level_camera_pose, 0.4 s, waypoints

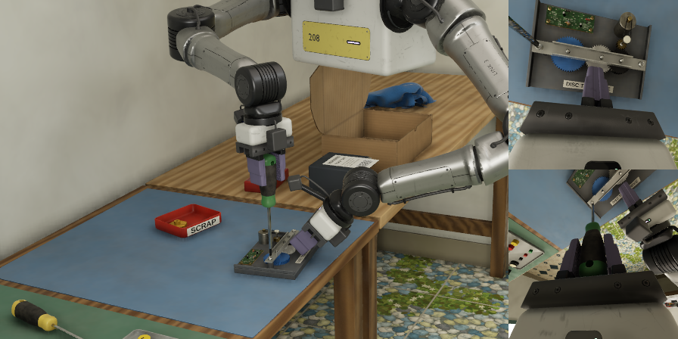R -1 507 1491, 3 100 -4, 81 0 59, 32. L 58 673 1548, -67 70 26, 36 0 93, 0. Base. Camera 707, -2 31 95, 100 5 0
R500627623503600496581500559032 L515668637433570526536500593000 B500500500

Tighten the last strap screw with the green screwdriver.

R500627623504600500503500600000 L515670638434571526536500593000
